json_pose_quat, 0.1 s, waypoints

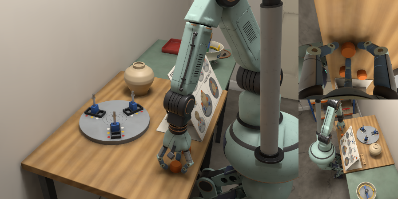R 166 288 24, -1 0 -100, 91 -41 -1, 55, tips 0 -36 147, 31 17 147, -31 18 147. Base. Camera -48 1036 766, 33 -78 -53, -92 -39 0
{"arm": {"position": [0.166, 0.288, 0.024], "rotation": [0.002, -0.840, -0.543, 0.002], "gripper": 0.055, "thumb": [0.000, -0.036, 0.147], "index": [0.031, 0.017, 0.147], "middle": [-0.031, 0.018, 0.147]}, "base": [0.000, 0.000, 0.000]}

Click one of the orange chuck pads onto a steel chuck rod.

{"arm": {"position": [0.167, 0.289, 0.020], "rotation": [-0.001, -0.840, -0.543, -0.001], "gripper": 0.032, "thumb": [0.000, -0.023, 0.147], "index": [0.020, 0.011, 0.147], "middle": [-0.020, 0.012, 0.147]}, "base": [-0.001, 0.000, 0.000]}
